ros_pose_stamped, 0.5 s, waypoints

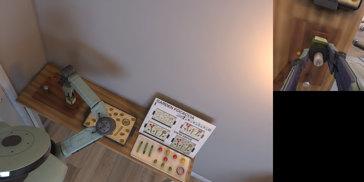R 606 147 149, 0 0 -100, -93 -36 0, 40. Base. Camera 95 -355 1397, 54 11 -84, 49 -85 20
pose: {position: {x: 0.6062, y: 0.1471, z: 0.1485}, orientation: {x: 0.823, y: -0.568, z: 0.002, w: 0.001}}
gripper: {position: 0.0401}
base: {forward: 0.0000, left: 0.0000, turn_left: 0.000}

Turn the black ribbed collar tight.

pose: {position: {x: 0.6060, y: 0.1483, z: 0.1484}, orientation: {x: 0.779, y: -0.626, z: -0.001, w: 0.002}}
gripper: {position: 0.0301}
base: {forward: 0.0000, left: 0.0001, turn_left: 0.000}
